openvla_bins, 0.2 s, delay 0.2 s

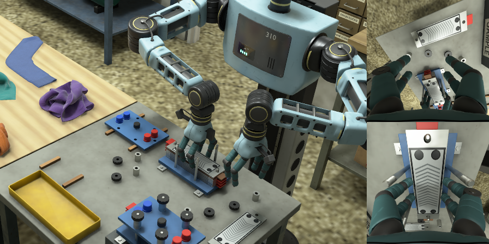R 37 103 1689, -9 81 58, 68 -38 63, 53, tips 19 -35 131, 19 35 131, -19 35 131, -19 -35 131. L 167 140 1521, -9 81 58, -88 20 -42, 67, tips 18 41 131, 19 -41 131, -19 -42 131, -19 42 131. Base. Camera 1125, 9 -81 -58

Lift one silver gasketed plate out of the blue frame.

130 104 111 128 128 128 87 128 128 128 128 128 128 128 128 128 128 128 128 128 128 128 128 128 128 153 128 128 128 128 128 128 128 128 128 128 128 128 128 128 128
